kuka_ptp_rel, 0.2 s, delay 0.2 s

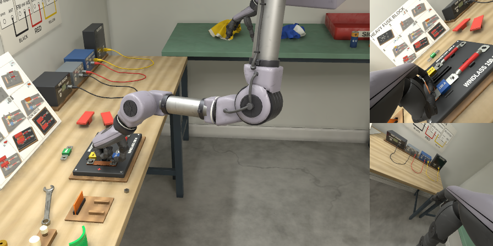R joints -26 60 114 35 -44 31, 408 -474 183, 0 0 -100, 100 0 0, 96, tips 15 -12 123, 26 105 124, 5 106 125, -16 106 122, -40 102 103. L joints -8 14 93 2 -50 19, 432 383 35, -1 0 -100, -97 -24 1, 1, tips 15 -34 108, 22 -56 109, 5 -44 67, -12 -42 59, -27 -39 54. Torso joints 638. Base. Camera -304 1189 704, 46 -76 -46, -86 -50 -3

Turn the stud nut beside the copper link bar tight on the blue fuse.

R: PTP_REL {A1 -0.03, A2 0.10, A3 -0.01, A4 0.03, A5 0.06, A6 0.05}
L: PTP_REL {A1 5.38, A2 4.67, A3 -5.41, A4 20.65, A5 -9.33, A6 -30.32}
L: GRIP(0.0)
L: SET_thumb({thumb_x 0.1, thumb_y -2.0, thumb_z -0.1})
L: SET_index({index_x 0.0, index_y 1.0, index_z -0.1})
L: SET_middle({middle_x 0.0, middle_y -1.0, middle_z -0.6})
L: SET_ring({ring_x 0.0, ring_y -1.0, ring_z -0.8})
L: SET_little({little_x 0.0, little_y -0.1, little_z -1.4})
